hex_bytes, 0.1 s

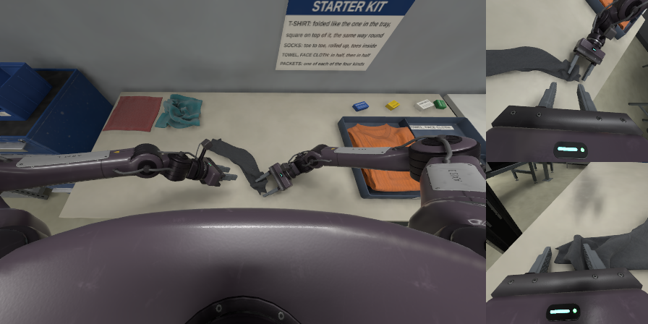R 85 696 224, -79 52 -33, -41 -5 91, 62. L -48 565 237, 67 72 20, 58 -33 -74, 40. Base. Head 0 63. Camera 713, 0 89 45, 100 0 0

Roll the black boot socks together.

7ED7FB8018008008006F3800800800800800800A1F800800800800800
